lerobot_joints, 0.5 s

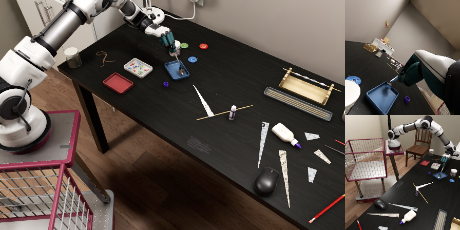R joints 44 64 21 77 96 -101 -36, 689 -620 112, -46 -43 -78, -57 -53 63, 0, tips 17 39 123, 16 54 125, 7 44 66, -10 41 59. Camera -313 -539 882, 64 -5 -77, -8 -100 0
{"j1.pos": 44.3, "j2.pos": 64.2, "j3.pos": 20.6, "j4.pos": 76.9, "j5.pos": 96.2, "j6.pos": -100.8, "j7.pos": -36.3, "grip.pos": 0, "thumb_x.pos": 16.5, "thumb_y.pos": 39.5, "thumb_z.pos": 123.0, "index_x.pos": 16.4, "index_y.pos": 53.8, "index_z.pos": 124.8, "middle_x.pos": 6.6, "middle_y.pos": 44.1, "middle_z.pos": 66.0, "ring_x.pos": -10.1, "ring_y.pos": 41.4, "ring_z.pos": 59.0}

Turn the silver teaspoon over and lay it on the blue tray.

{"j1.pos": 40.2, "j2.pos": 71.0, "j3.pos": 20.5, "j4.pos": 71.1, "j5.pos": 97.4, "j6.pos": -102.3, "j7.pos": -34.2, "grip.pos": 0, "thumb_x.pos": 16.5, "thumb_y.pos": 41.6, "thumb_z.pos": 122.4, "index_x.pos": 16.7, "index_y.pos": 51.6, "index_z.pos": 124.1, "middle_x.pos": 6.6, "middle_y.pos": 44.1, "middle_z.pos": 65.9, "ring_x.pos": -10.1, "ring_y.pos": 40.9, "ring_z.pos": 59.2}
